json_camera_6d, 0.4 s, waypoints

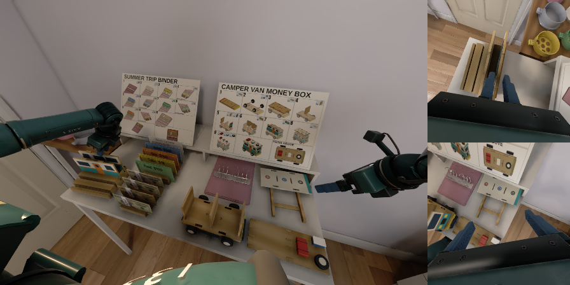R 351 114 443, -19 38 90, 93 -22 29, 110. L -446 33 620, -53 59 60, 19 -61 77, 19. Base. Head 16 39. Camera 567, 0 -78 -62
{"right": {"position": [0.351, 0.114, 0.443], "rotation": [-0.313, -0.897, 0.314, 0.931, -0.224, 0.289], "gripper": 0.110}, "left": {"position": [-0.446, 0.033, 0.620], "rotation": [-0.824, -0.524, -0.216, 0.189, -0.613, 0.767], "gripper": 0.019}, "base": [0.000, 0.000, 0.000], "head": [0.283, 0.674]}

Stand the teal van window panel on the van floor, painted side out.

{"right": {"position": [0.350, 0.114, 0.443], "rotation": [-0.313, -0.896, 0.314, 0.931, -0.224, 0.289], "gripper": 0.110}, "left": {"position": [-0.459, 0.058, 0.643], "rotation": [-0.827, -0.522, -0.211, 0.197, -0.619, 0.760], "gripper": 0.019}, "base": [0.000, 0.000, 0.000], "head": [0.282, 0.675]}
